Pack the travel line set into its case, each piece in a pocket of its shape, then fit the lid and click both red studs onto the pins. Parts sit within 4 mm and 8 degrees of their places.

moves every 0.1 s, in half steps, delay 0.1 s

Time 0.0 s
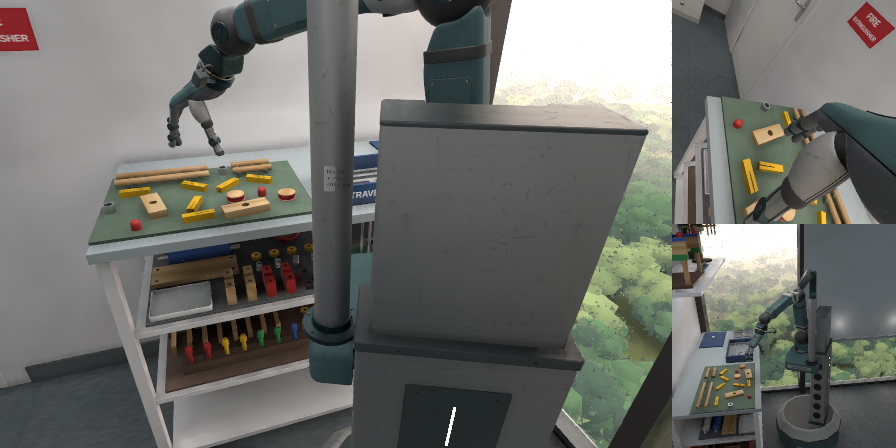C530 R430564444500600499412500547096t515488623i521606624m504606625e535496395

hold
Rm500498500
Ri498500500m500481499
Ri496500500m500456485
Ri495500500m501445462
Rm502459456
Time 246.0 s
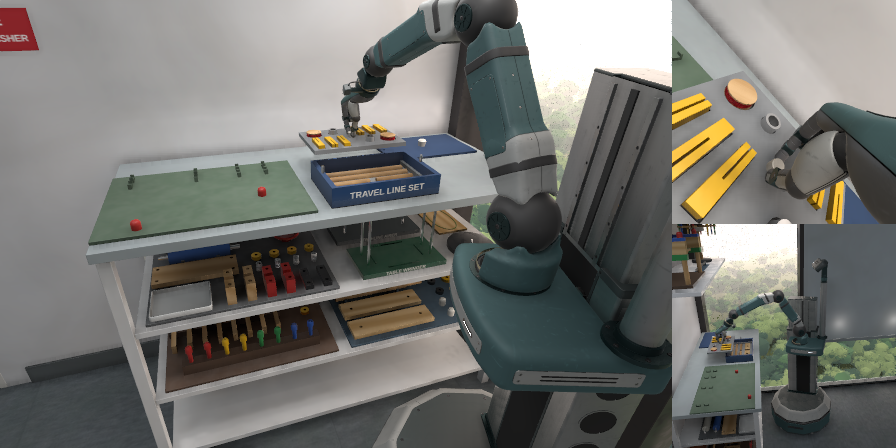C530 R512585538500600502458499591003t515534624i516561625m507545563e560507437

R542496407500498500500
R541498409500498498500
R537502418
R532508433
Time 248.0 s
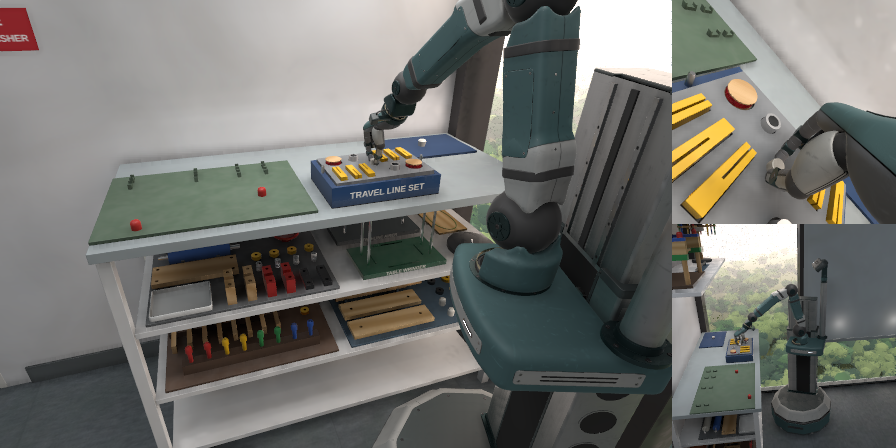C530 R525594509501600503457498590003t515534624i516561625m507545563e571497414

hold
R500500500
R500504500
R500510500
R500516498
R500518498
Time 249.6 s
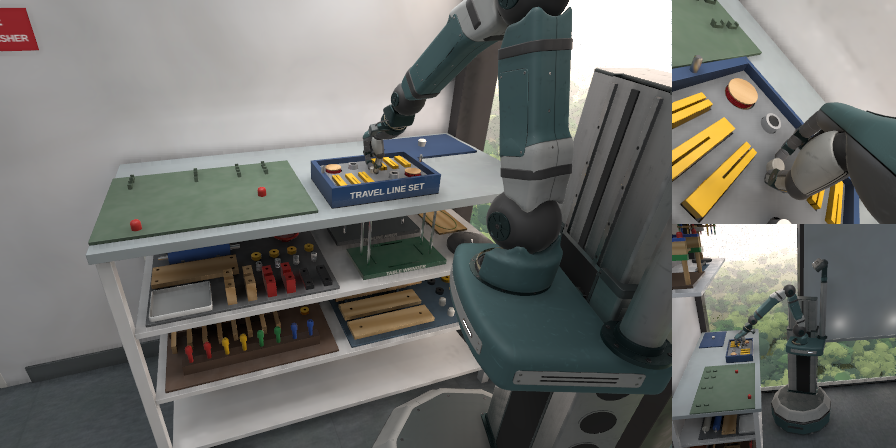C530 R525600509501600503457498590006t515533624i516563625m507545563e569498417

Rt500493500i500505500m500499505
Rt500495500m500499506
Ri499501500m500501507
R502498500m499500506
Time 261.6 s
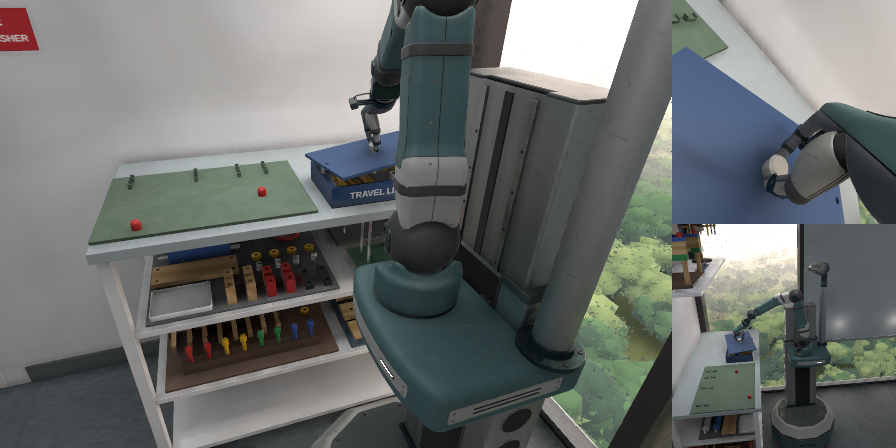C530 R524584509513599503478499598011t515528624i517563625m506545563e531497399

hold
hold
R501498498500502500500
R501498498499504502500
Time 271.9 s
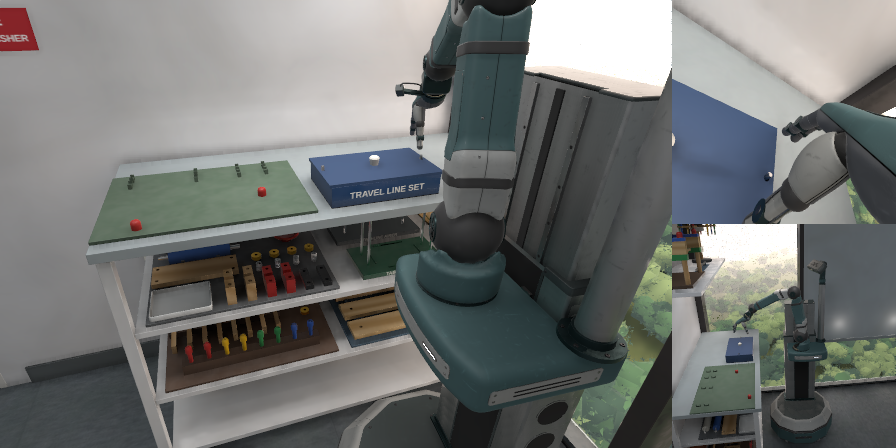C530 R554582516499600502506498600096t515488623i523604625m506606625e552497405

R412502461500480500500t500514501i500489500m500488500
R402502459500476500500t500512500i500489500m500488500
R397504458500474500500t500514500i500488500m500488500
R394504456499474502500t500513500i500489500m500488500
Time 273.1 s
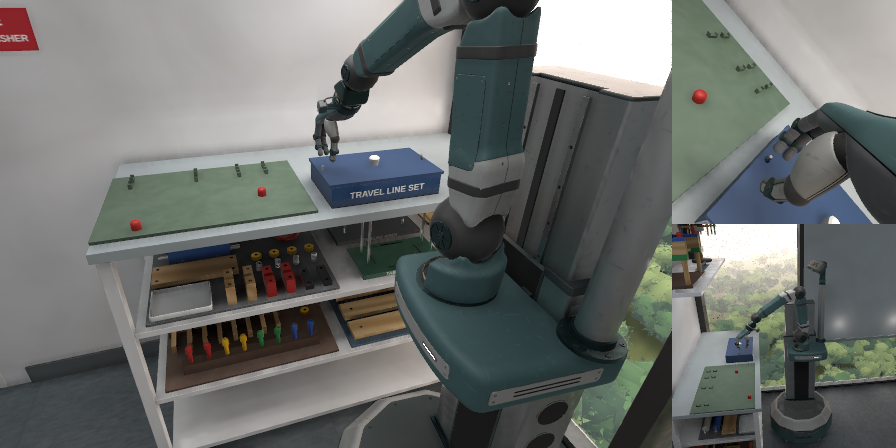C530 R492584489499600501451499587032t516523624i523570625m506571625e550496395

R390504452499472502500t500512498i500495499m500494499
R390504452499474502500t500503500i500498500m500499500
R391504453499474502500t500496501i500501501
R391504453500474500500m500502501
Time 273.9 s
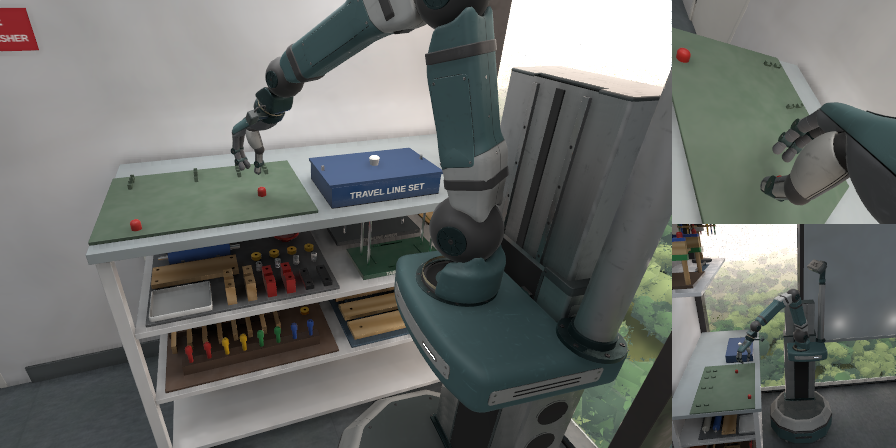C530 R447585470500600500422500562030t515525625i523569626m506570625e537498404

R394508452499480502500
R394510452499482502500
R396516453500482500500
R398524454500482500500
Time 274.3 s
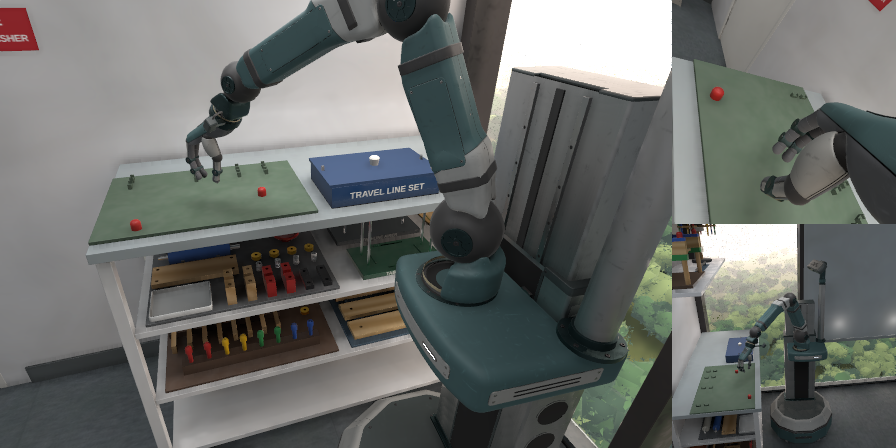C530 R425587461500600500413500550030t515524625i523569626m506570625e525502408

R399530455501484503500
R399534455501486503500
R403536457499486502500
R408536460500488500500
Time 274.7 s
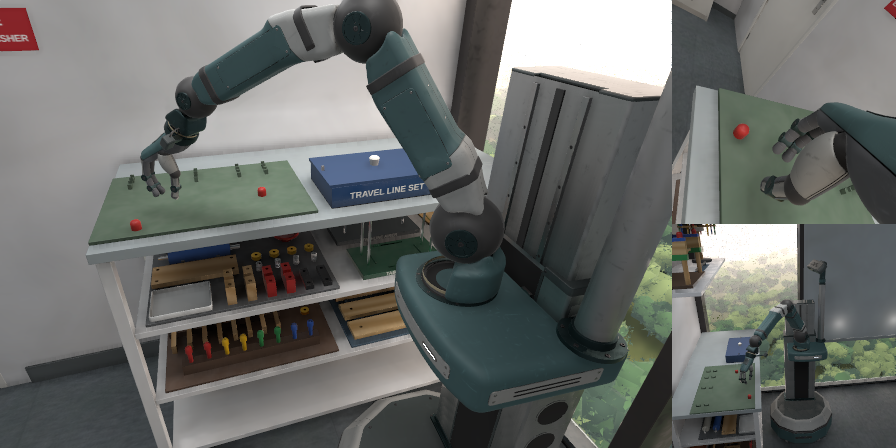C530 R404594452500600500408500539030t515524625i523569626m506570625e510509411

R427530467500490500500
R445522475501494503500
R470512484501496503500
hold
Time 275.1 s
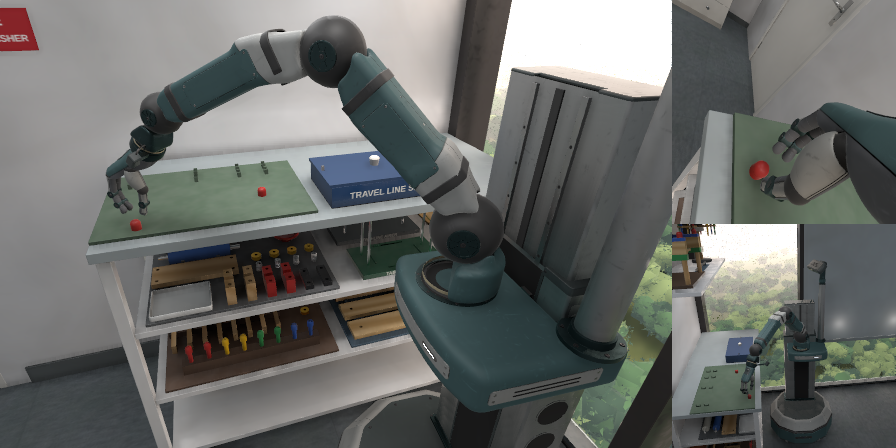C530 R390600445500600500406500533030t515524625i523569626m506570625e497518411

hold
hold
R500516500
R500532500
R500536500
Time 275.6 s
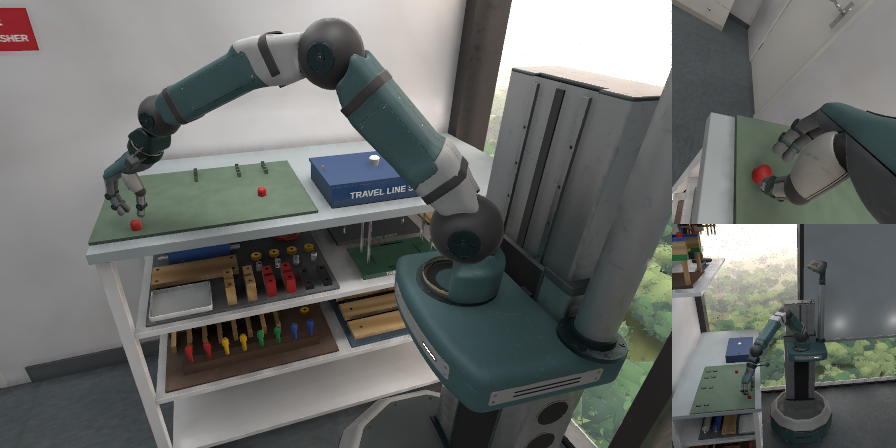C530 R389601445500600500406500533030t515524625i523569626m506570625e496519411

R500530500
R502516501
hold
hold
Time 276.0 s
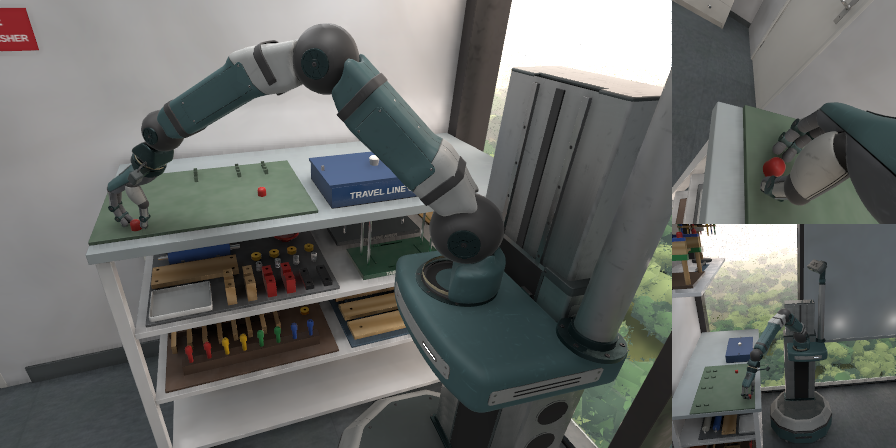C530 R389607445500600500406500533030t515524625i523569626m506570625e495520412

Rt500507500i500494500m500495500
hold
Rt500506500i500494500m500495500
Rt500505500i500494500m500495500
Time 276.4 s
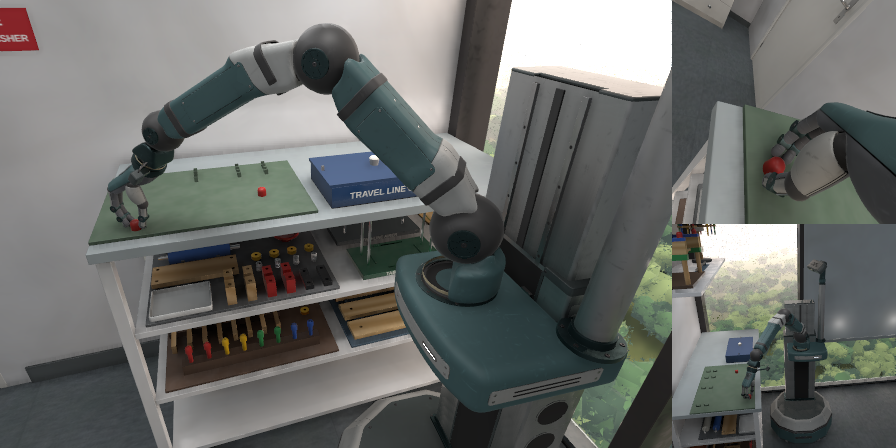C530 R389607445500600500406500533019t516530625i523564626m506565625e495520412

Rt499500500i500498500m500495500
Rm500494499
Rt500506498i500496499m500498499
Rt501514496i499493498m500497498
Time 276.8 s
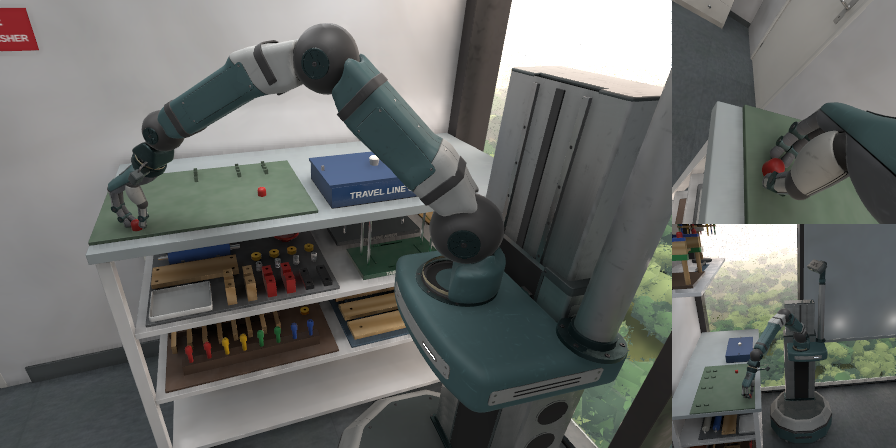C530 R389607445500600500406500533017t515529625i524562626m506561626e495520412

Rt501515496i499493498
Rm500496498
Rm500495498
Ri499493498
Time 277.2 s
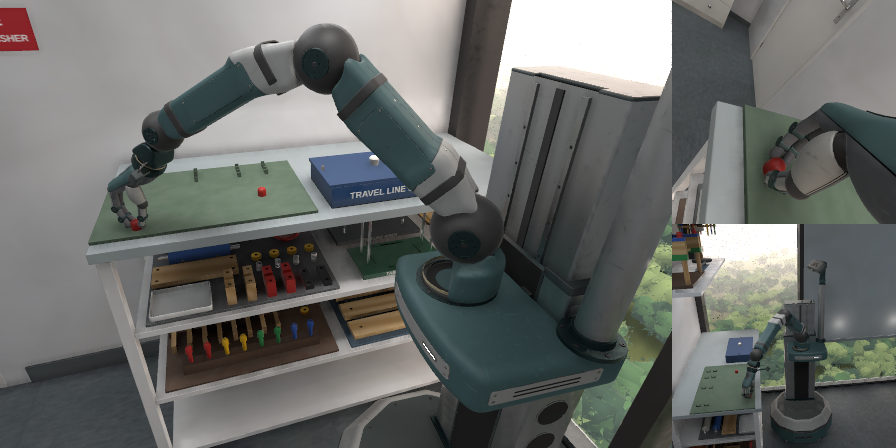C530 R389607445500600500406500533014t515532624i524561626m506562625e495520412

hold
R500498500t502513496i499492497
R498488499m499494497
R498474499t503514496
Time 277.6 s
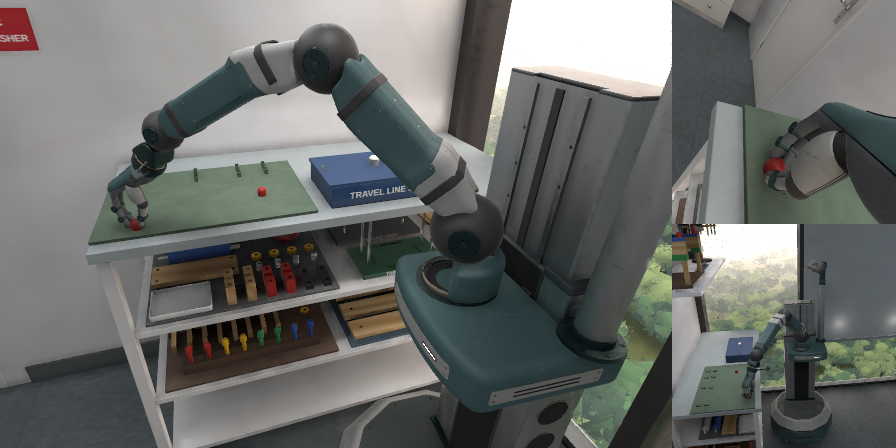C530 R389607445500600500406500533014t515532624i524561626m507562625e495520412

R500464500
R502460501
R500474500
R500492500
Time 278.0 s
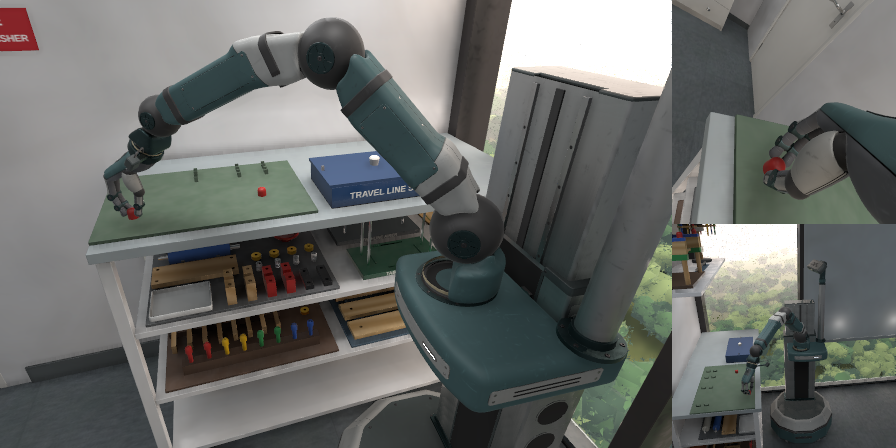C530 R389599445500600500406500533014t516532624i525560625m506561625e497518411

hold
hold
R526484514500504500500
R555466529500510500500
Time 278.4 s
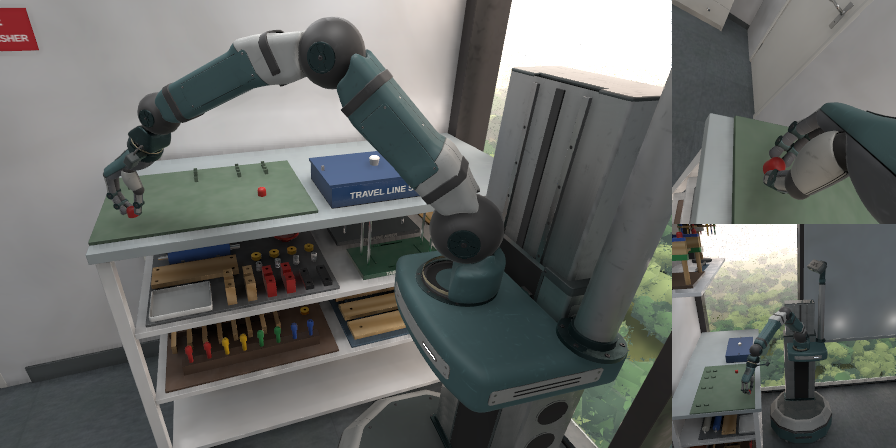C530 R390599445500600500406500533014t516532624i525560625m506561625e497518411

R575452538499512502500
R582452542500512500500t501515495i498492497m500495498
R586458546499514497500t502517495i498491497m500494498
R592466549499516497500
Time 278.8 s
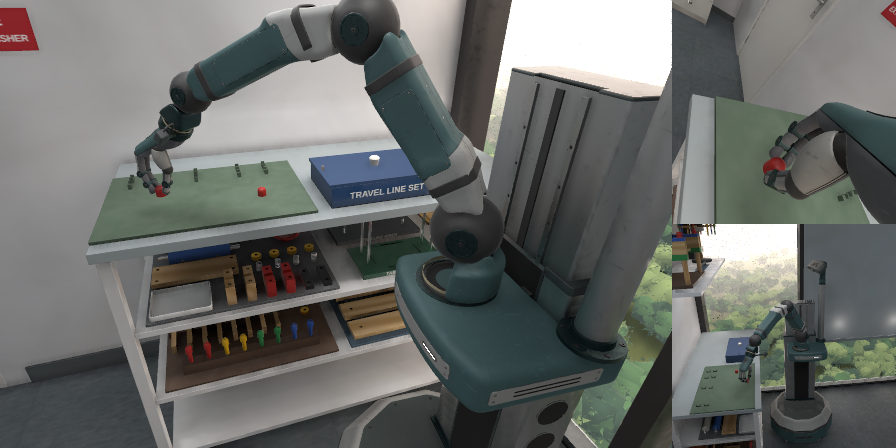C530 R406589454499600500409499542014t516532624i524561625m506561625e509509411

R595476551500516500500
R597484552500516500500
R597492552499518497500
R596496554499520497500
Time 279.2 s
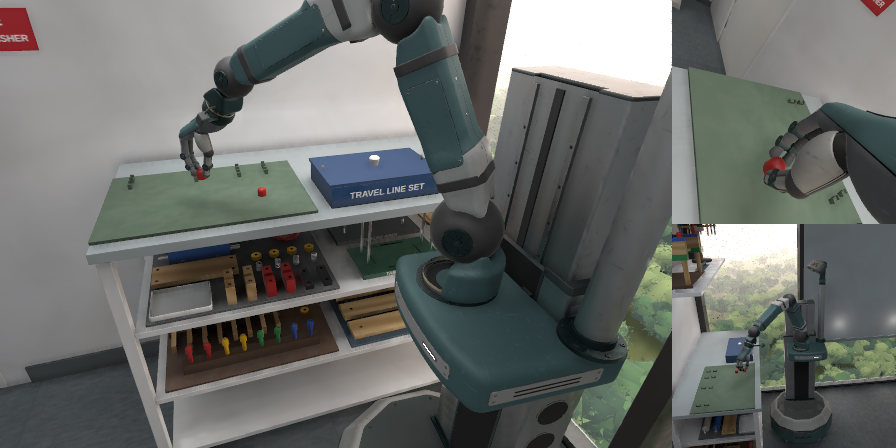C530 R426584464499600500415499553013t516533624i525561625m506562625e523502409

R598498555500520500500
R600498554501520498500
R600498554499522497500
R599500556501522498500
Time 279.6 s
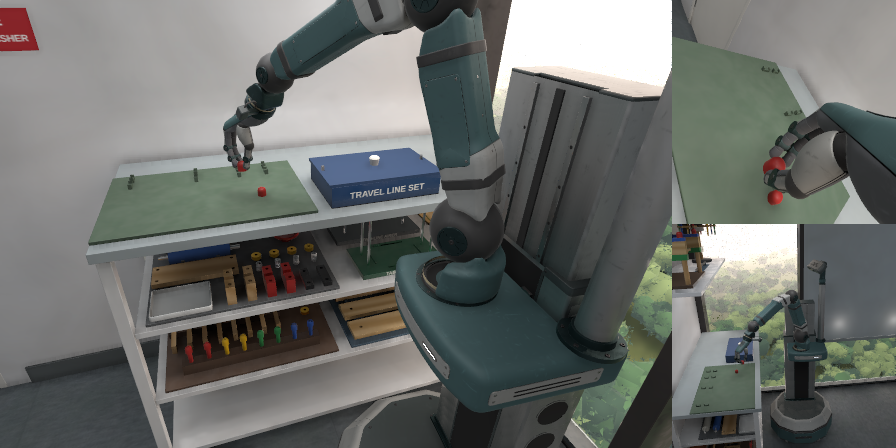C530 R447584475499600500424500565013t516533624i525561625m506562625e533499407

R599500556501522498500
R600498554500524500500
R602498555500526500500
R602498555501524498500
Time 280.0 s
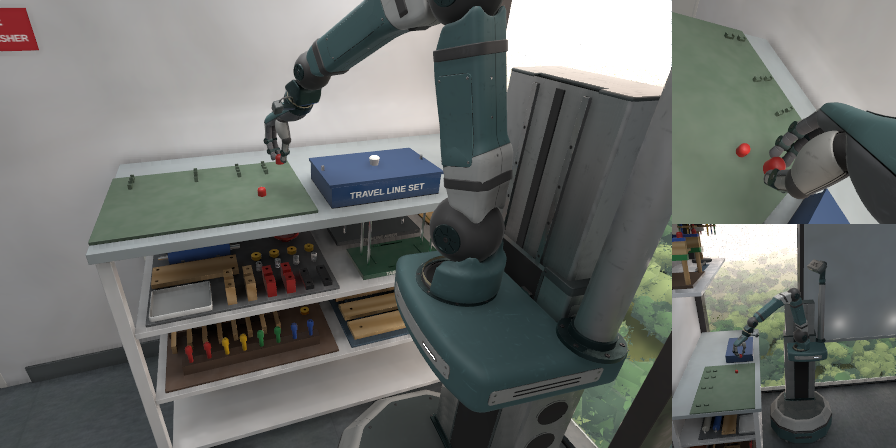C530 R468584486499600500437499578013t516533624i525561625m506562625e541497404

R598500555499524497500
R589504550498522499500
R569514537501516498500
R542522523501510498500
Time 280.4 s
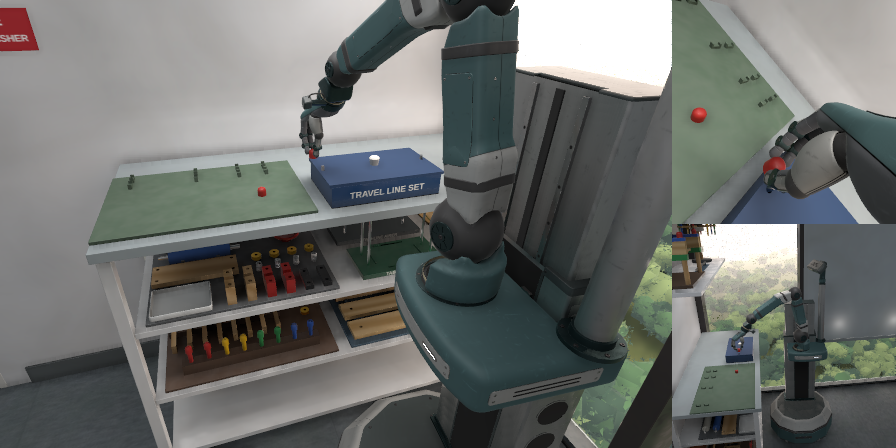C530 R487584496499600500451500587013t516533624i525561625m506562625e545497403

R521526511i497490497
R508524507
R504514502
hold
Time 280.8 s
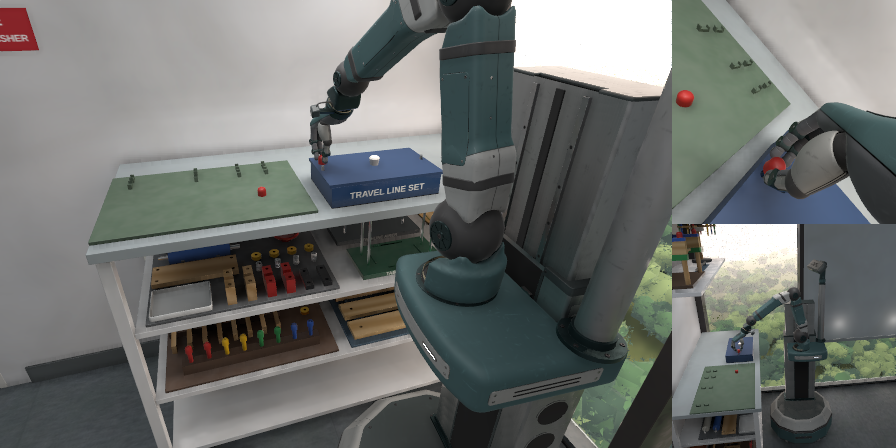C530 R491589498500600500454500589014t516533624i523561626m506562625e545497405

Rt501511496i499491497m501496498
hold
R500500500t501511497m500496499
R500504500
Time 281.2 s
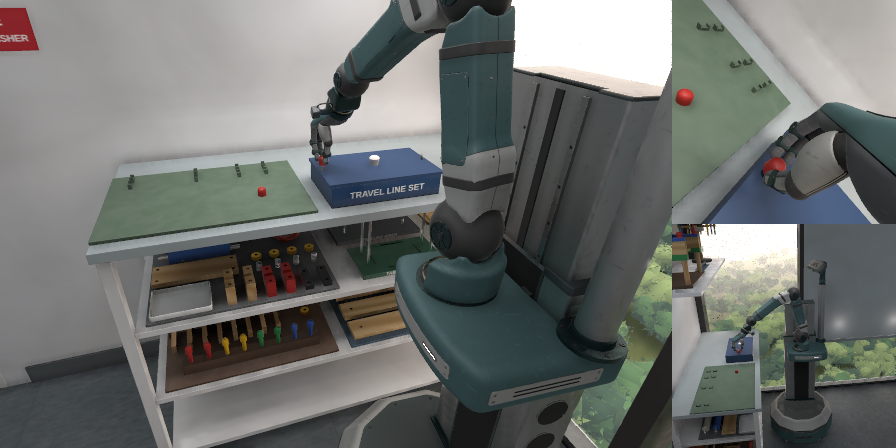C530 R491589498500600500454500589014t516532624i524561626m507562625e545497405

R500508500500502500500
R500512500
R500512500
R500510500
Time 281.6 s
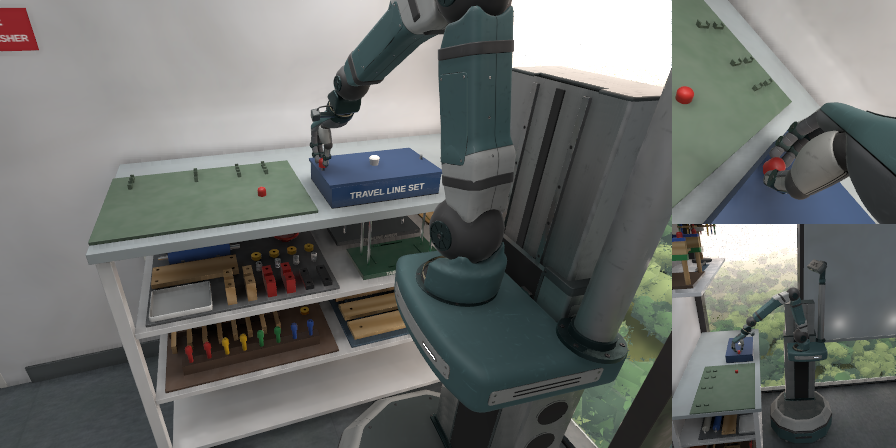C530 R491591498499600500454500589014t516532625i524561626m506562625e544497406

R500510500500500500500
hold
hold
hold
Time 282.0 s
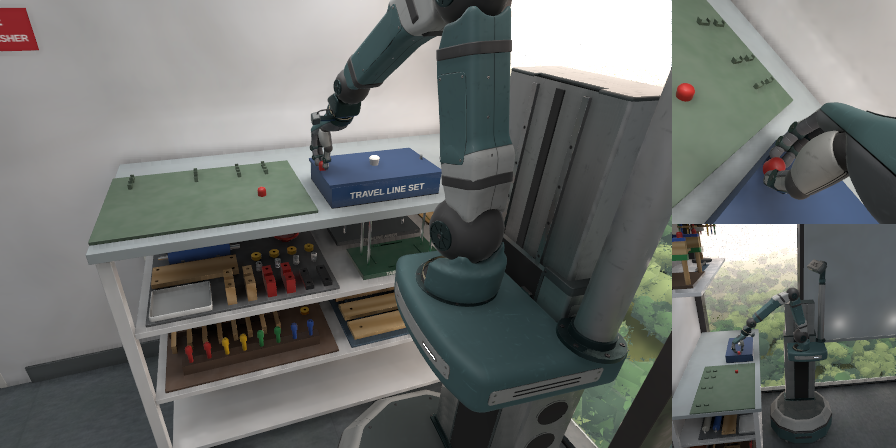C530 R491593498499600500454500589014t516532625i524561626m506562625e544497406

Rt500506498i499496499m500498499
Rt500501500i500499500m500499500
Rt500498500i500502500m500502500
Rt500496500i500504500m500504500
Rt500494500i500508500m500507500
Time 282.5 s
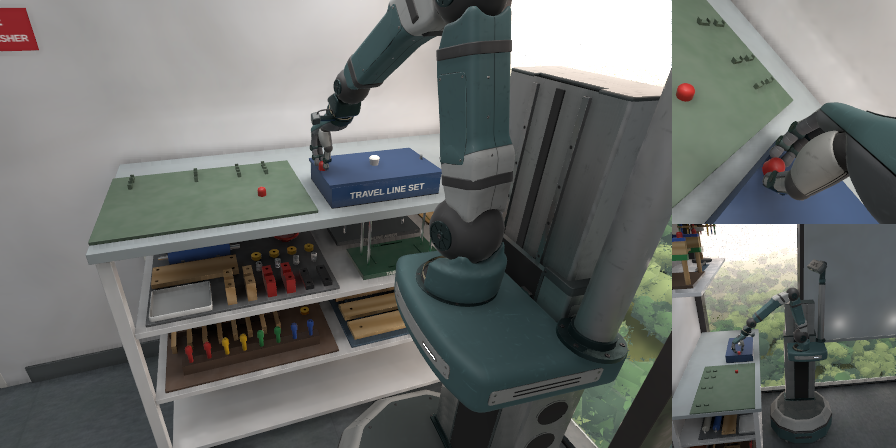C530 R491593498499600500454500589018t515530625i524562626m506563626e544497406

Ri500506500
Rt500498500m500503500
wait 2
Ri500499500
R500492500502500501500
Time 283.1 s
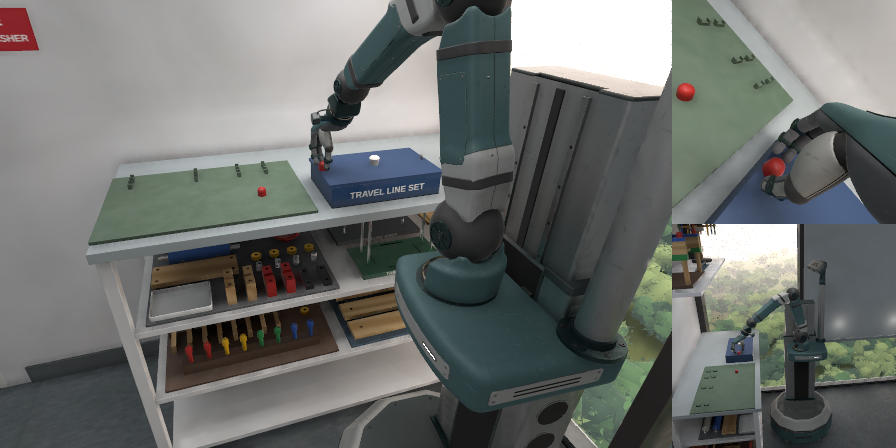C530 R491593498499600500454500589029t515525625i524569626m506569626e544497406

R501476498504500502500
R503470495509500505500
R507480492520500509500
R507492492520500509500
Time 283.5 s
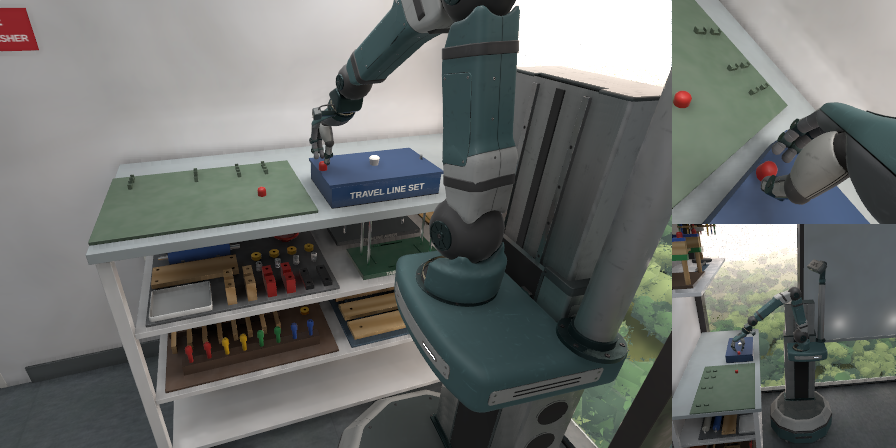C530 R491588498497600505454494589028t515525625i524568626m506569626e545497403

R503496495511500506500
hold
hold
Rt500506500i500494500m500494500
hold
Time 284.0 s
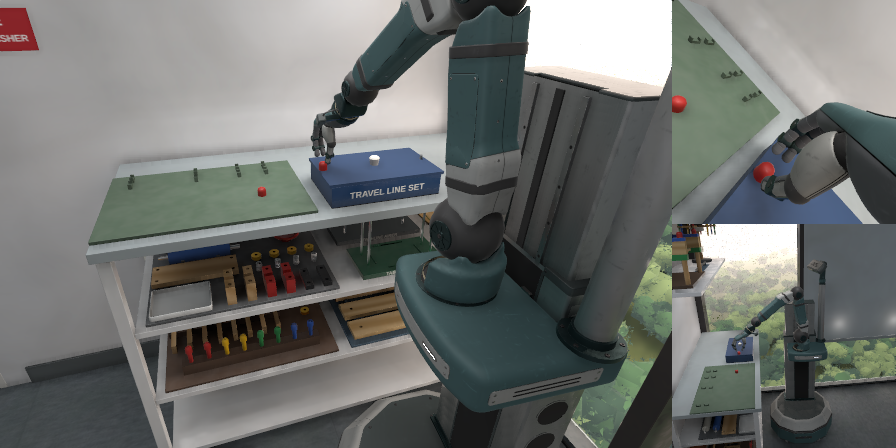C530 R492588497493599512455486588028t515525625i524568626m506569626e548496399

Rt500506500i500493500m500494500
Rt500506500i500493500m500494500
Rt500505500i500493500m500494500
Rt500505500i500493500m500494500
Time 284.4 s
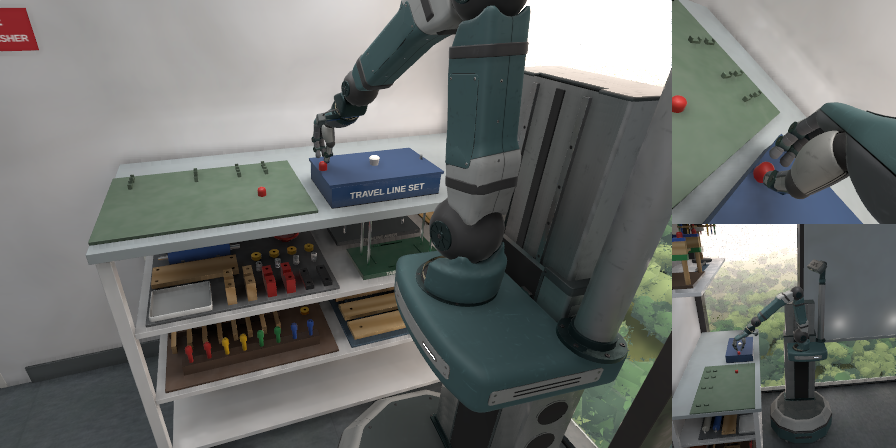C530 R492588497493599512455486588013t515532625i524560626m506561626e547496399

Rt500506499i500493499m500494499
Rt500506499m500494499
Rt500505500m500495500
Rt500504500
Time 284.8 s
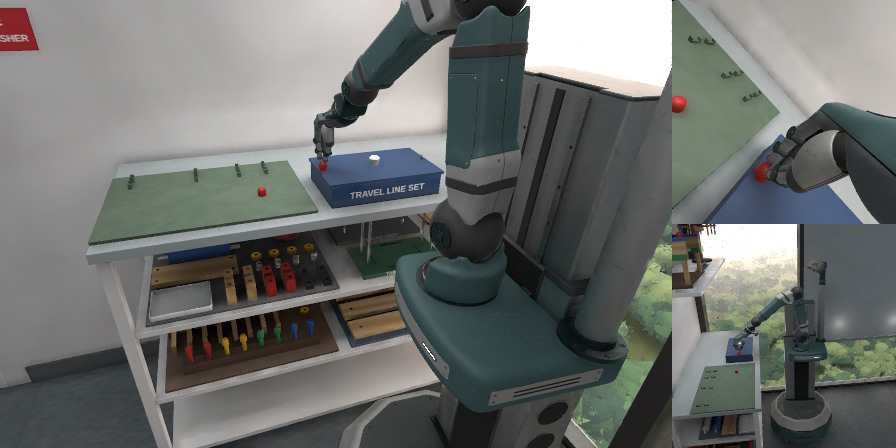C530 R492588497493599512455486588000t516539624i524552625m506554625e547496399

Rt500501500i499498500m500499500
Rt500507498i498496499m500497498
Rt501512496i498493498m500494497
Rt501512495
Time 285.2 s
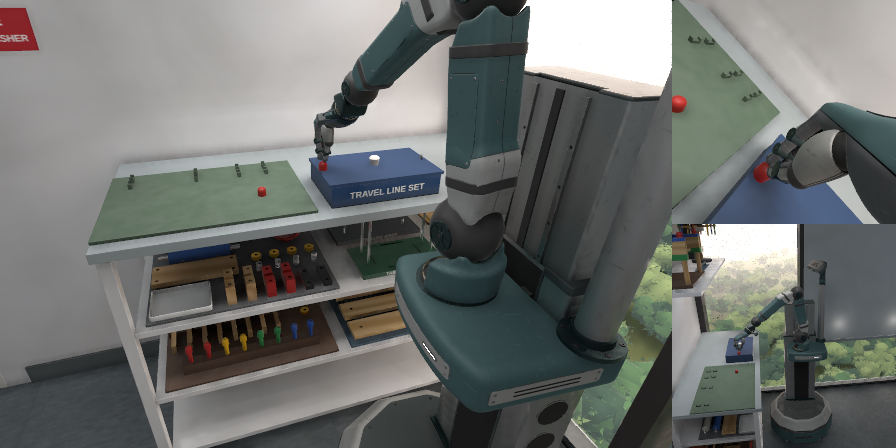C530 R492588497493599512455486588000t515541624i524551626m506551625e547496399

Rt500503499i500498499m500498500
Rt500502499m499499500
hold
hold
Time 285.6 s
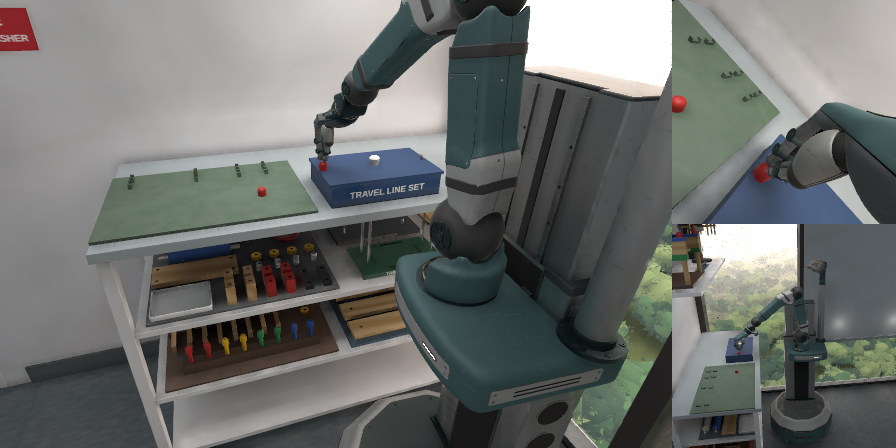C530 R492588497493599512455486588000t515542624i524550625m507550625e547496399

Rm500498499
R500504500
R500508500
R500510500
R500512500
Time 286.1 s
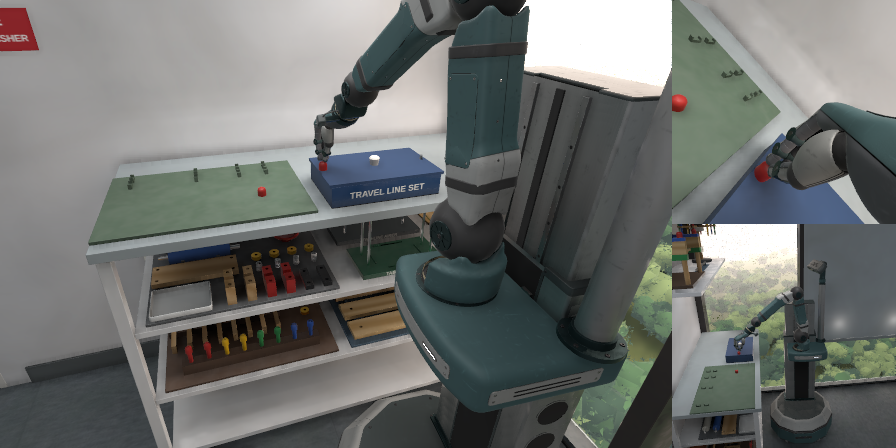C530 R492588497493599512455486588000t515542624i524550625m506550625e547496400

R500512500
R500514500
R502518501t500504499
R503524499t500506498i499497499m500498499
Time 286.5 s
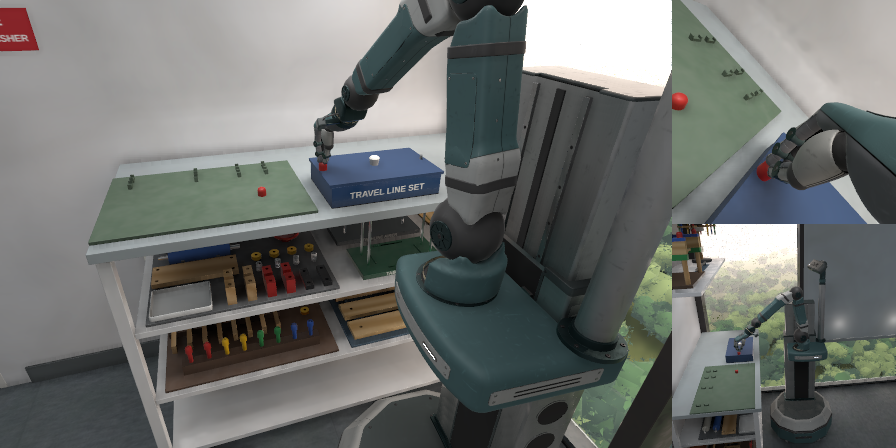C530 R492590497493599513455485588000t515541624i524550625m506549624e547496401

R503526499t501512496i498495498m500496498
R503524499497498496500t502516494i497493497m499494497
R503524499
hold
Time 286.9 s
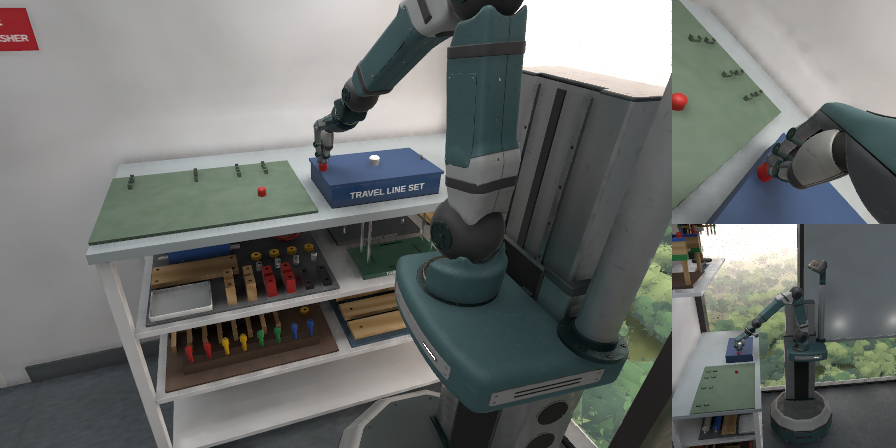C530 R491590498492599514454484588000t515543624i524550625m506549624e547496401

Rt501512495m500496498
R504516500t501506498i499495499m501499500
R504502500t501505498
R504486500t500503499i500498499m500501500
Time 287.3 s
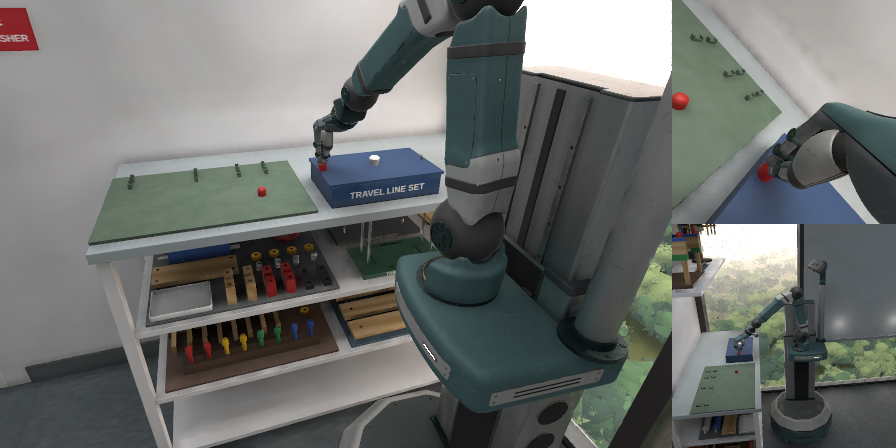C530 R491590497493599513454485587000t515543624i524550625m506549624e547496401

R502466501t500495500i501507501m500509501
R502464501t500486501i502515501m501517501
R502482501t500483500i501519501m500518500
Rt500487500i499513499m500512500
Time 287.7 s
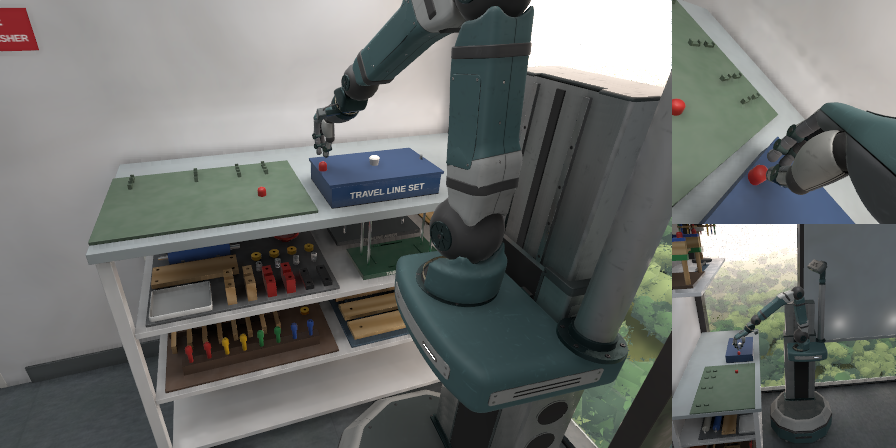C530 R492584497494599512454486588011t515534625i525559626m507561625e548496398

hold
hold
Ri500501500
R484502496498496499500
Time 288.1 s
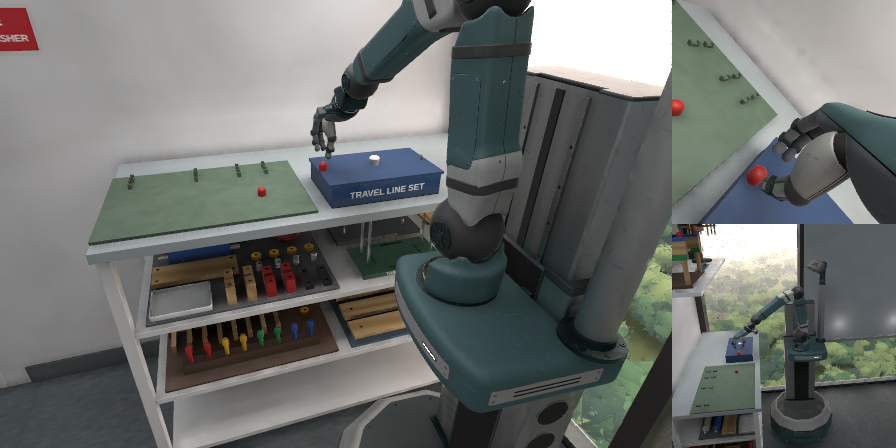C530 R492584498494599512454486588029t515525624i524569625m506569625e548496398

R453502491496490498500
R425506487495484497500
R409508483491480495500
R401514481491480495500
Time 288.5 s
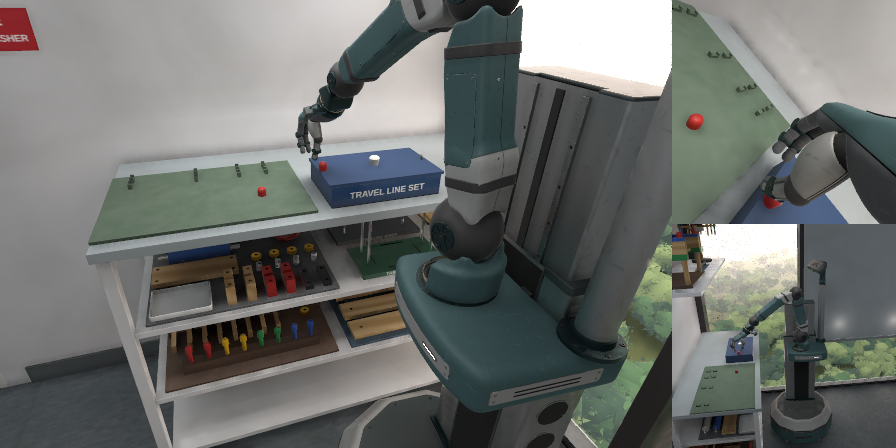C530 R481585495495599509446490583029t515525624i524569625m506569625e546496401

R398522479491480495500
R404536480493482496500
R416548482495484497500
R433552485495488497500
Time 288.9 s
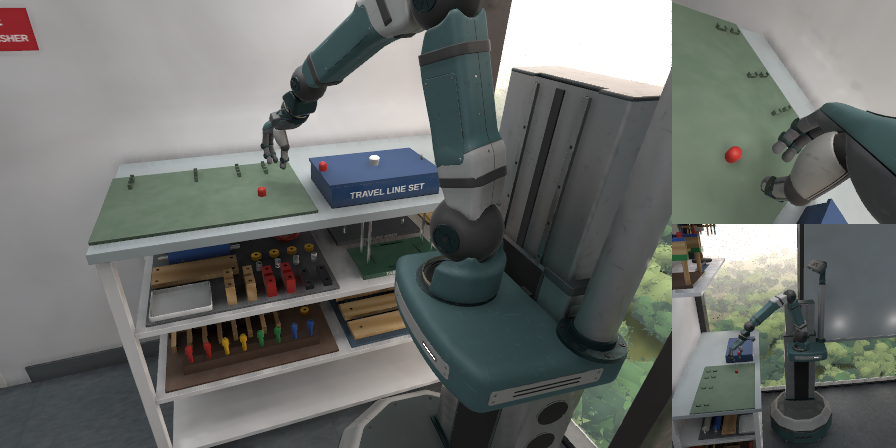C530 R461591491499600502434497575029t515525624i524569625m506569625e536499410

R452548488496492498500
R473532492
R489514494
R497502496500500500500
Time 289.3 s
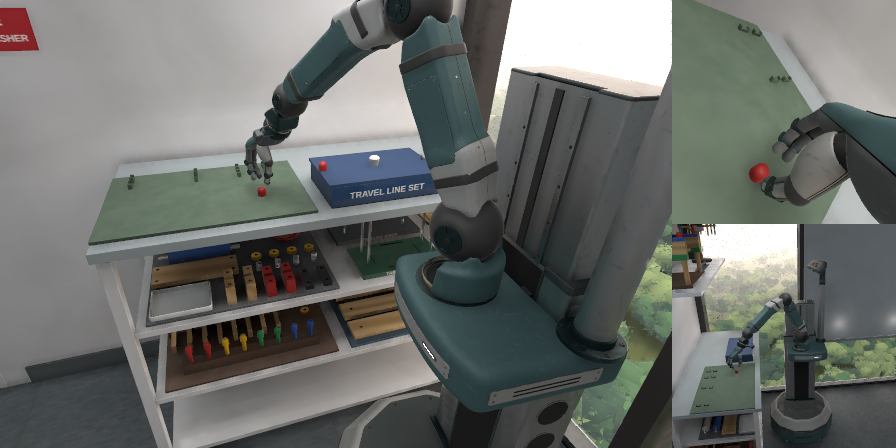C530 R452600490500600500431500572029t515525624i524569625m506569625e528503416

hold
hold
R498518499
R498534499
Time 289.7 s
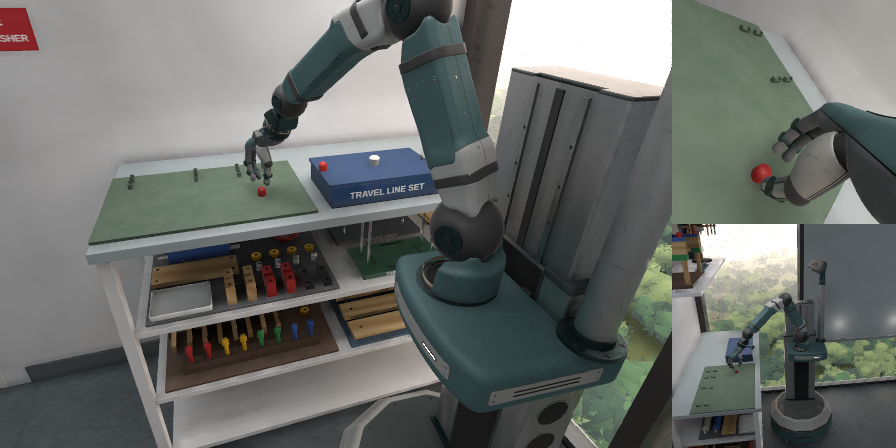C530 R452600489500600500430500572029t515525624i524569625m506569625e528503416

R499536502
R500526500
R500516500
hold
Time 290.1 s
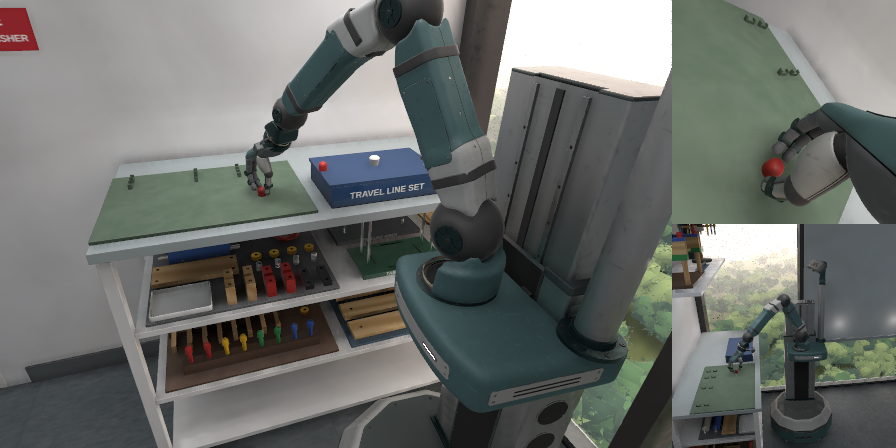C530 R452607489500600500430500572029t515525624i524569625m506569625e525504419

hold
Rt500505500i500495500m500495500
hold
Ri500495500m500495500
Rt500504500i500495500m500495500
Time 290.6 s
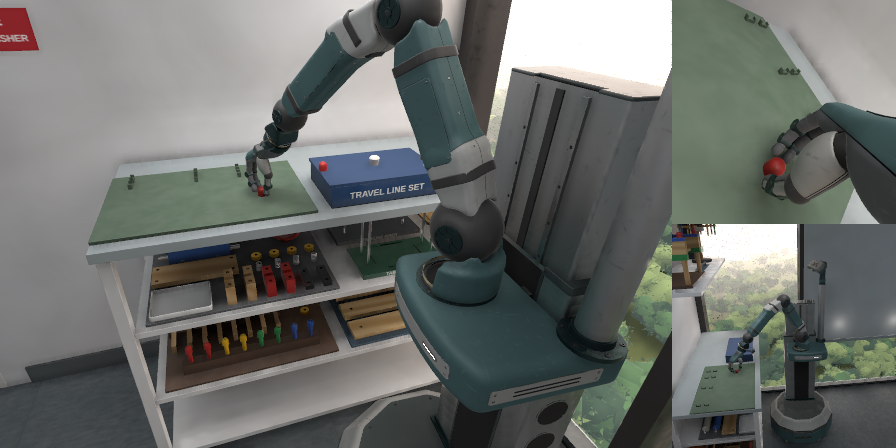C530 R452607489500600500430500572023t515528624i524565625m506566625e525504419

Ri500495500m500495500
Rt500504500i500495500m500495500
Rt500502499i499499499m500499499
Rt500509498i499497499m500497498
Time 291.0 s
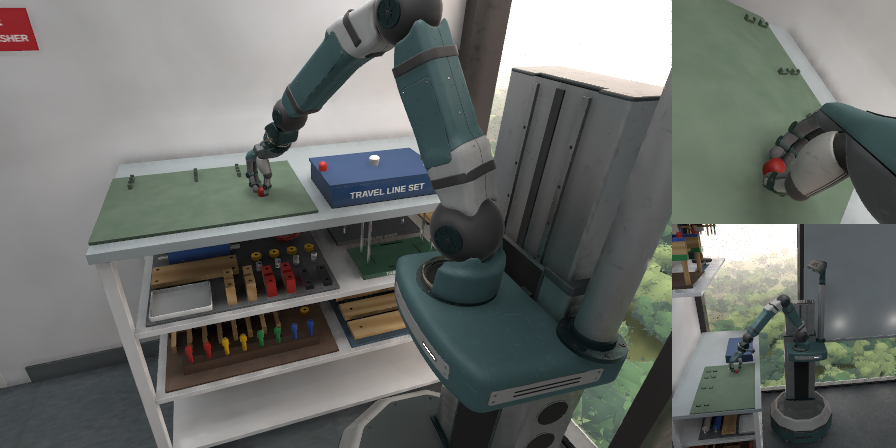C530 R452607489500600500430500572016t515530625i524561626m506561626e525504419

Rt501515496i499495498m500494497
Rt501516495i499493498m499493497
Rt501516495i499492497m499492497
Rt501515495i498491497m499491497
